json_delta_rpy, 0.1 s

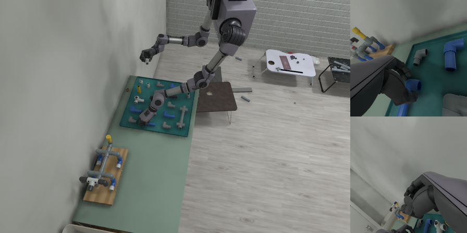R 534 -16 291, 1 100 4, 99 -2 14, 20, tips 15 28 124, 22 63 126, 5 63 125, -12 43 55, -28 40 51. L 574 342 29, 0 0 -100, -90 -45 0, 42, tips 15 -18 124, 23 -76 126, 5 -74 125, -11 -40 66, -27 -38 60. Base. Camera 497 1283 1428, -8 -57 -82, -99 10 3

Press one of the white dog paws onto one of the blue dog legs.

{"right": {"grip": 0.06}, "left": {"position": {"x": 0.3, "y": 0.5, "z": -1.0}, "grip": 0.35, "thumb": {"thumb_x": 0.0, "thumb_y": -1.1, "thumb_z": 0.0}, "index": {"index_x": -0.1, "index_y": 1.4, "index_z": 0.0}, "middle": {"middle_x": 0.0, "middle_y": 1.5, "middle_z": 0.0}}}
